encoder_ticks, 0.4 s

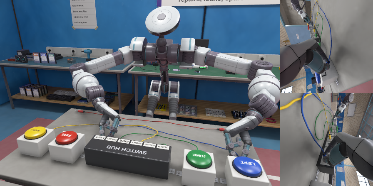R joints 106 49 -77 96 76 -26 -60, 917 -139 52, 79 4 -61, 1 100 7, 0, tips 21 43 153, 25 71 155, 9 56 78. L joints 112 65 -83 83 123 -33 -115, 916 431 50, 80 5 -60, -1 100 7, 0, tips 21 -43 152, 25 -71 155, 9 -55 78. Torso joints 286. Camera 1619 204 567, -90 -23 -36, -25 97 0
3255,2611,1177,3142,2912,1754,1362,0,21,43,153,25,71,155,9,56,78,3321,2792,1104,2994,3442,1668,744,0,21,-43,152,25,-71,155,9,-55,78,286

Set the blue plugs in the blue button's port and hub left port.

3246,2621,1179,3163,2892,1756,1379,3,22,40,153,24,73,155,9,56,79,3314,2807,1105,3013,3446,1672,738,3,21,-40,153,24,-73,155,9,-55,79,287
